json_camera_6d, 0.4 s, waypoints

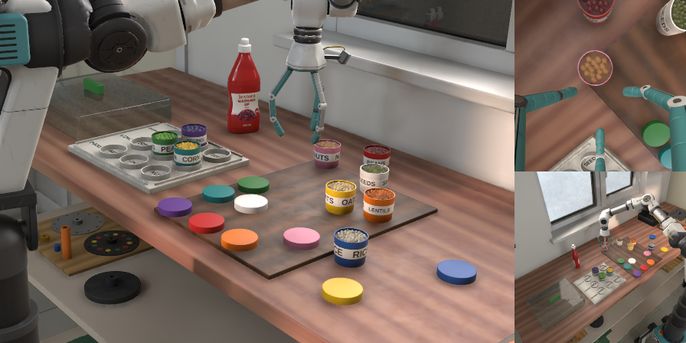R 101 -88 1796, -3 93 37, -51 30 -80, 81, tips 0 -47 199, 40 24 200, -40 23 200. Base. Camera 1603, 2 -93 -37
{"arm": {"position": [0.101, -0.088, 1.796], "rotation": [0.857, 0.209, -0.470, -0.514, 0.301, -0.803], "gripper": 0.081, "thumb": [0.000, -0.047, 0.199], "index": [0.040, 0.024, 0.200], "middle": [-0.040, 0.023, 0.200]}, "base": [0.000, 0.000, 0.000]}

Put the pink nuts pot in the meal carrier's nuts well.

{"arm": {"position": [0.156, -0.084, 1.804], "rotation": [0.857, 0.206, -0.472, -0.514, 0.306, -0.801], "gripper": 0.081, "thumb": [0.000, -0.047, 0.199], "index": [0.041, 0.024, 0.200], "middle": [-0.041, 0.023, 0.200]}, "base": [0.000, 0.000, 0.000]}
